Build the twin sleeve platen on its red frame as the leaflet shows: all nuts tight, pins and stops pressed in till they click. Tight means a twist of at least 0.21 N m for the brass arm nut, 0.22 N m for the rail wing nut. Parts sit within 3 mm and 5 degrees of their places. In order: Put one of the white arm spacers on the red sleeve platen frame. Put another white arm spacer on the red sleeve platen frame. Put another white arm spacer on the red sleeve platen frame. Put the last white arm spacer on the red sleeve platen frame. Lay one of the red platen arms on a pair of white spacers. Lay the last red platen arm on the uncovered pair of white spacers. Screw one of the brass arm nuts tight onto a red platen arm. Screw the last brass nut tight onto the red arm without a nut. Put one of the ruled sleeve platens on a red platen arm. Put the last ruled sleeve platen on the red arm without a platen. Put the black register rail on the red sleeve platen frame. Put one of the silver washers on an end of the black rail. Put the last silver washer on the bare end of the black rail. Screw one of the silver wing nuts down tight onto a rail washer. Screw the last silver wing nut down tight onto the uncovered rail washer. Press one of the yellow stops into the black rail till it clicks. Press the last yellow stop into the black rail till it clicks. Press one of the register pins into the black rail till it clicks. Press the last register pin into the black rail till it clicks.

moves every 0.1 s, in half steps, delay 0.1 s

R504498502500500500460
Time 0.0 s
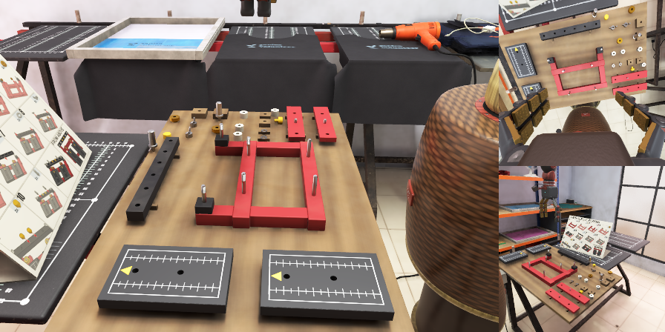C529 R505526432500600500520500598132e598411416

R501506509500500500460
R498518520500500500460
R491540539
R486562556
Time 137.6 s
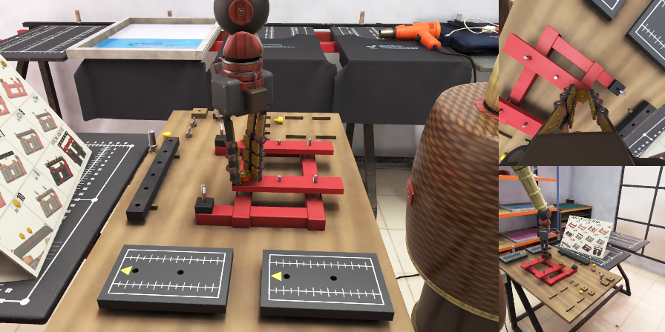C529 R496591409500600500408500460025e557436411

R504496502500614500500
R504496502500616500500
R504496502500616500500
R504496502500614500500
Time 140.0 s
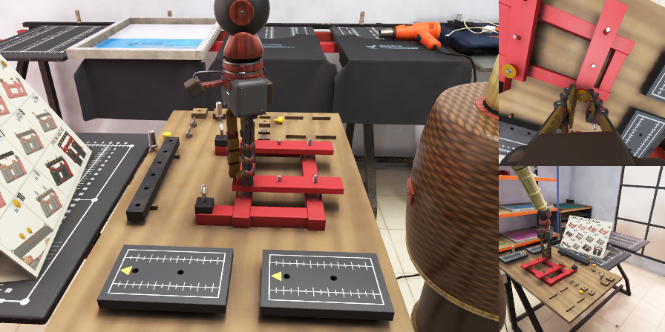C529 R496591409500600500524500403025e557436411

hold
hold
R502496499498500501500
hold
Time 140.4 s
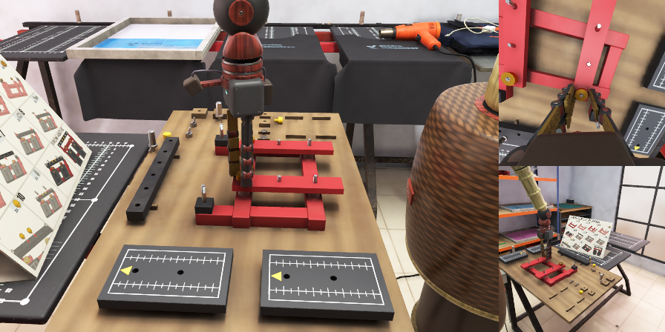C529 R496591409500600500522500402036e557436411

R502498503
R502498503500492500500
R504498502500450500500
R503496501500406500500
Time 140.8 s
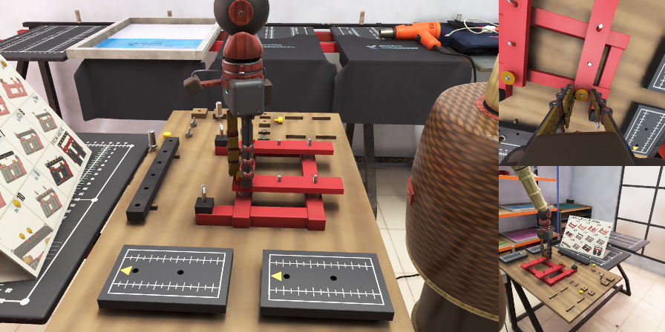C529 R496591409500600500535500407036e557436411

R503496501500382500500
R501496502500378500500
R503498501500378500500
R503498501500380500500
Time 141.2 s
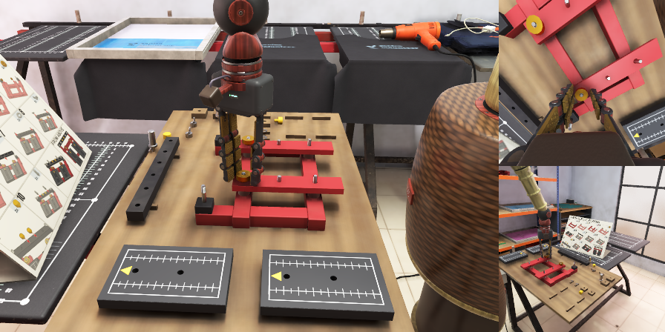C529 R496591409500600500594500467036e557436411

R504498502498378501500
R502496503498378501500
R502496503500378500500
R503496501500378500500
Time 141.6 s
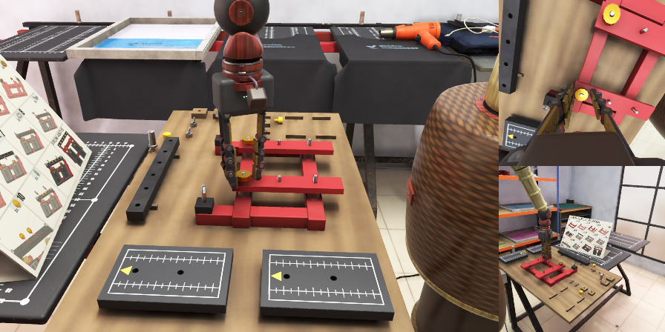C529 R496591409500600500585500552036e557436411

R503498501500380500500
R501496502500380500500
R501496502500378500500
R503496501498378501500
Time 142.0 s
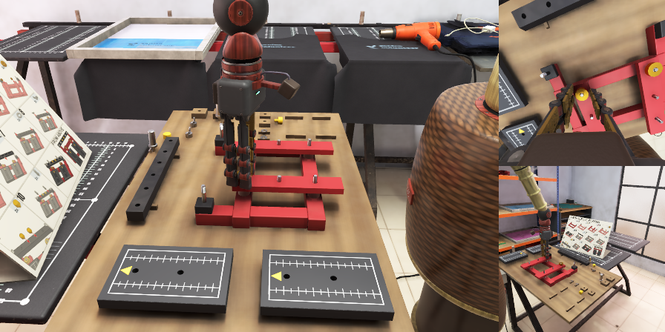C529 R496591409500600500514500599036e557436411

R503498501498378501500
R503498501500378500500
R501496502501378502500
R501496502501380502480
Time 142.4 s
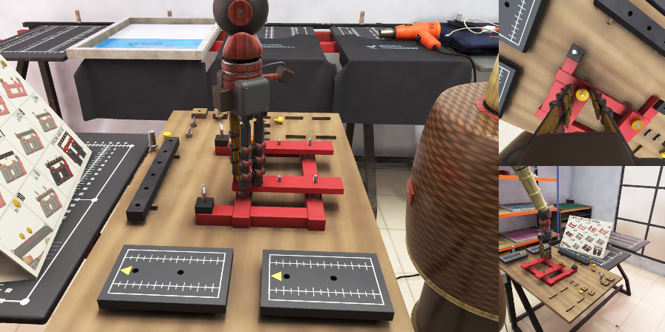C529 R496591409500600500432500573036e557436411

R504496502500380500500
R504498502500386500500
R501498502498428501500
R503496501498472501500
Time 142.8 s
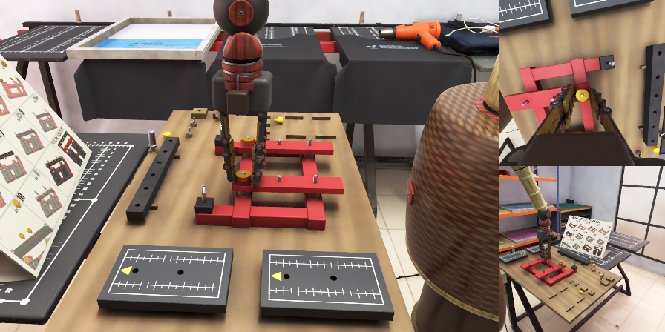C529 R496591409500600500400500508028e557437411

R503496501
hold
hold
hold
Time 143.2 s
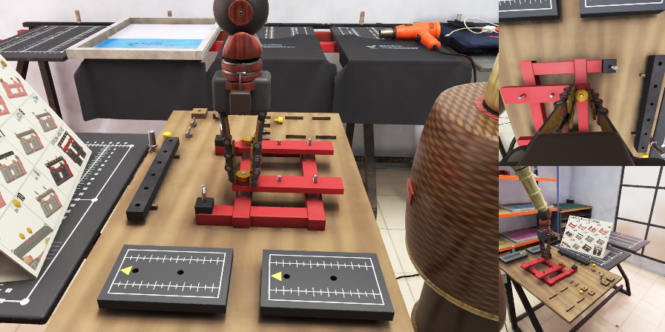C529 R496591409500600499400500505025e557436411

R506496501500544500500
R506496501500586500500
R506496501500604500500
R506496501499606498500
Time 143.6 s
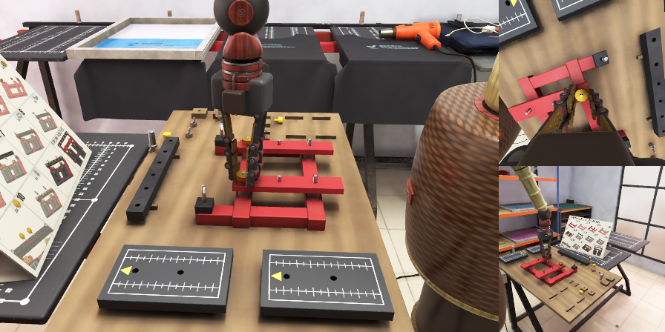C529 R496591409499600500414500551025e557436411

R504496500499608498500
R504496500499608498500
R504496500499606498500
R504496500499602498500
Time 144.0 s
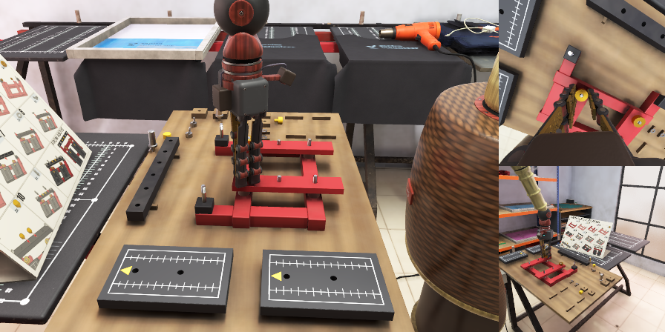C529 R496591409499600500473500596025e557436411

R504496500499578498500
R504496500499552498500
R504496500500536500500
R504496500500534500500
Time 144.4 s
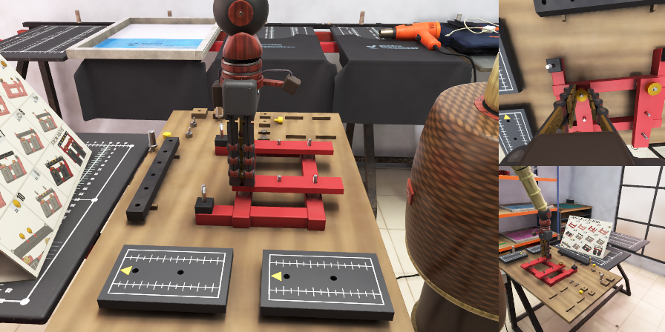C529 R496591409500600500516500599025e557436411

R504496500500534500500
R504496500499534498500
R504496500499534498500
R503496498500534500500
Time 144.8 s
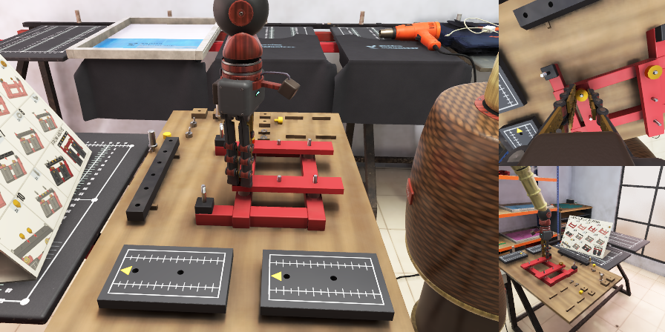C529 R496591409500600500538500592025e557436411

R503496498498534501500
R503496498498534501500
R503496498500534500500
R502496499500532500500
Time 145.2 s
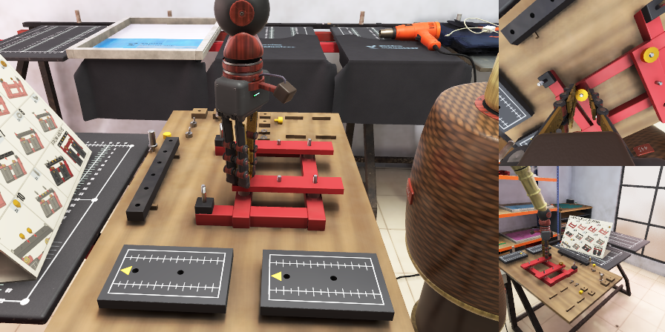C529 R496591409500600500559500581025e557436411

R502496499497526499500
R502496499497518499500
R502496499500514500500
R502496499500512500500
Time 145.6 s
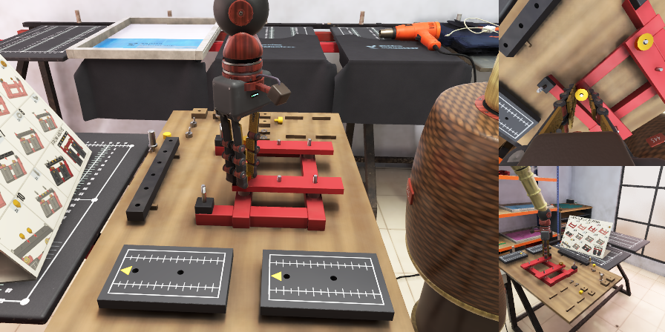C529 R496591409500600500569500572025e557436411

R503496501500512500500
R501496502498514501500
R501496502498522501500
R501496502500528500500
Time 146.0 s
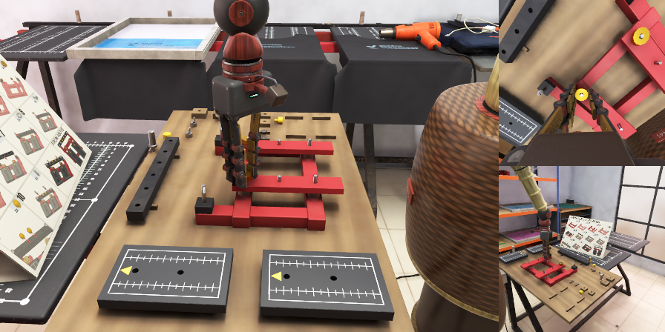C529 R496591409500600499576500565025e557436411

R501496502500532500500
R501496502500534500500
R501496502500534500500
R502496503501532502500
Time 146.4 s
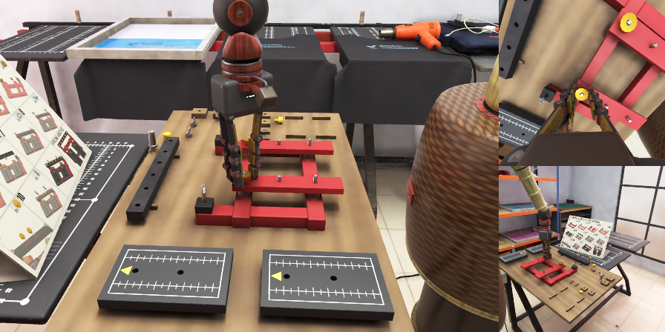C529 R496591409501600499589500546025e556437411

R502496503501524502500
R502496503500516500500
R501496502500498500500
hold
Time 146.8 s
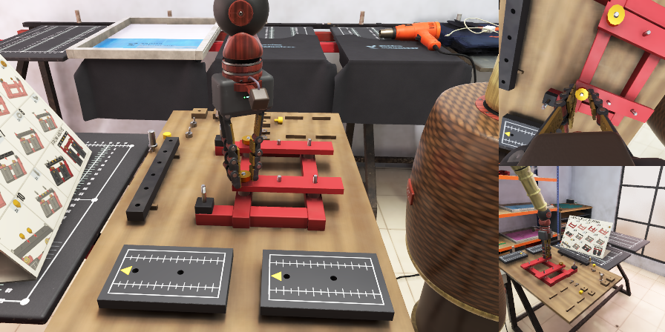C529 R496591409500600499593500537025e557436411

hold
hold
hold
R502496503500512500500
R502496503500526500500
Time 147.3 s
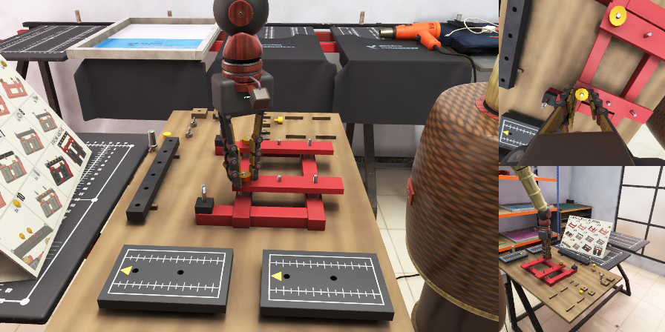C529 R496591409500600500593500536025e556437411

R502496503500534500500
R504496502500534500512
R504496502501524502500
hold
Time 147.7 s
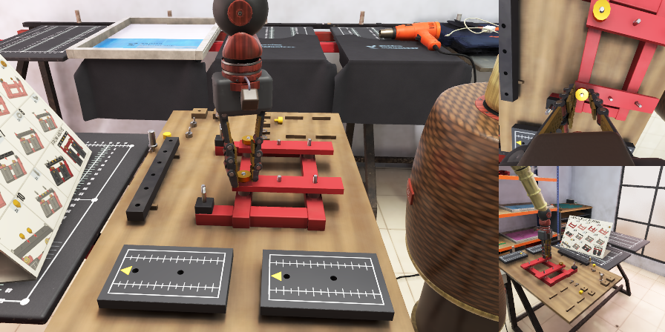C529 R496591409500600500599500517026e557436411

R503496501500504500500
hold
hold
R503498501
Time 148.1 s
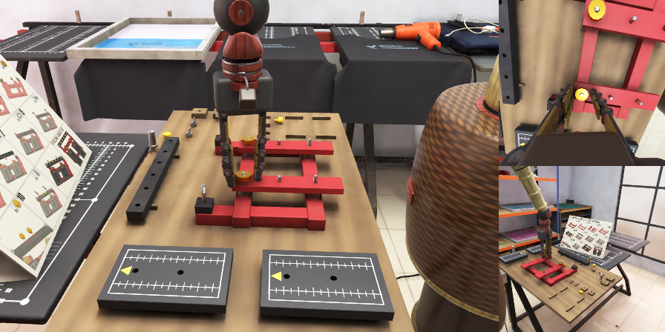C529 R496591409500600500599500515037e557436411

hold
hold
R504480502
R502462499500498500540
R494442487500494500540
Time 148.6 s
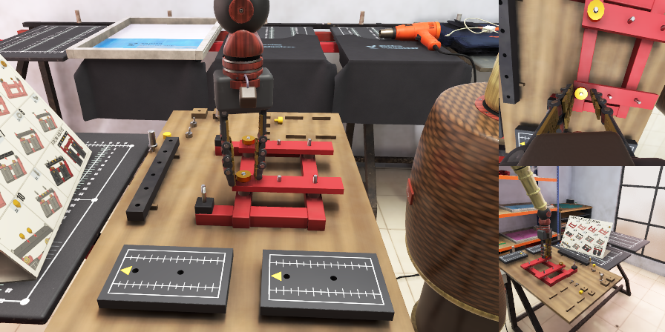C529 R496588409500600500599500516037e559434411

R485436469500486500540
R470452441500470500540
R459474417500452500540
R454492406500438500540
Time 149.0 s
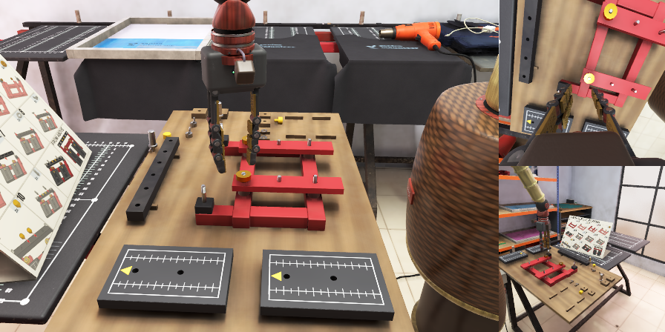C529 R491578397500600500593500536050e560432406

R455496403500428500540
R456496405498424501540
R458496408498424501540
R457500409498424501540
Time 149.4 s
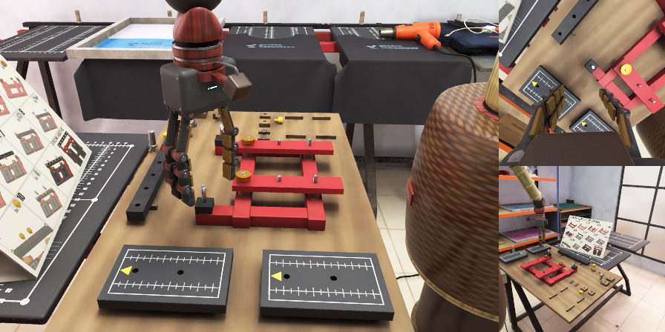C529 R481578377500600501562499579085e554437396

R457510409498424501540
R462532418497432499532
R468554430498442501500
R482568460498458501500
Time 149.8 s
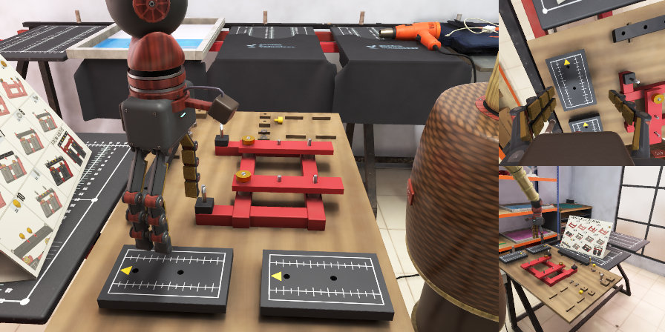C529 R472585359501600501516499599120e546446386

R495566484498476501500
R501552502497490502500
R503534505
R502516503
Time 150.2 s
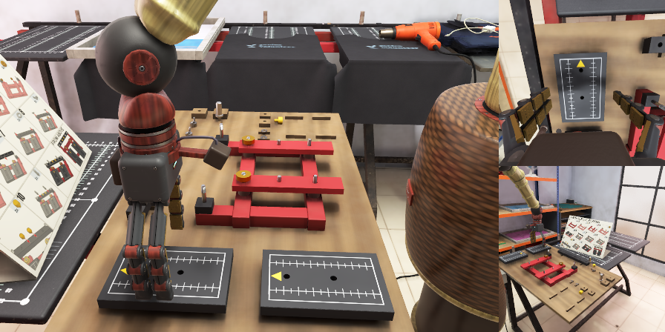C529 R471597357500600500504500600126e541454383

hold
hold
R503496501
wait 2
R503504501
